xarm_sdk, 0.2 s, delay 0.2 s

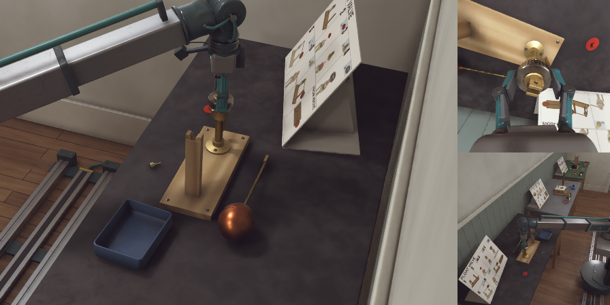R 730 546 160, 0 0 -100, -36 93 0, 57. Camera 1102 -753 1092, -20 75 -63, 95 30 5
arm.set_servo_cartesian([729.8, 545.8, 160.2, 179.9, 0.1, -158.6])
arm.set_gripper_position(500)

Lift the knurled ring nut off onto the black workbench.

arm.set_servo_cartesian([729.8, 545.8, 162.7, 179.9, 0.0, -155.3])
arm.set_gripper_position(417)
